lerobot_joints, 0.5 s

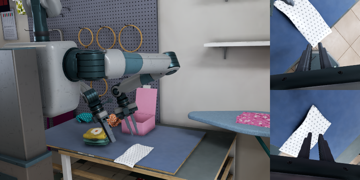R joints 88 23 -118 114 70 -82 65, 512 -156 124, 10 -29 -95, 51 -81 30, 20. L joints 72 11 -110 127 43 -68 93, 361 -107 124, 11 -39 -92, -56 -79 26, 20. Torso joints 743. Base. Camera -728 -898 657, 85 50 -20, 50 -87 -4
{"right_j1.pos": 87.6, "right_j2.pos": 23.4, "right_j3.pos": -118.5, "right_j4.pos": 113.9, "right_j5.pos": 70.1, "right_j6.pos": -81.5, "right_j7.pos": 64.5, "right_grip.pos": 16, "left_j1.pos": 72.5, "left_j2.pos": 11.3, "left_j3.pos": -110.0, "left_j4.pos": 127.4, "left_j5.pos": 43.0, "left_j6.pos": -67.6, "left_j7.pos": 92.9, "left_grip.pos": 16, "t1.pos": 743.4, "forward.pos": 0.0, "left.pos": 0.0, "turn_left.pos": 0.0}

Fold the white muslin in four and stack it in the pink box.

{"right_j1.pos": 87.5, "right_j2.pos": 32.0, "right_j3.pos": -123.9, "right_j4.pos": 126.6, "right_j5.pos": 55.7, "right_j6.pos": -75.7, "right_j7.pos": 53.5, "right_grip.pos": 16, "left_j1.pos": 76.0, "left_j2.pos": 3.1, "left_j3.pos": -116.4, "left_j4.pos": 125.0, "left_j5.pos": 41.9, "left_j6.pos": -72.0, "left_j7.pos": 82.8, "left_grip.pos": 18, "t1.pos": 744.0, "forward.pos": 0.0, "left.pos": -0.1, "turn_left.pos": 0.0}
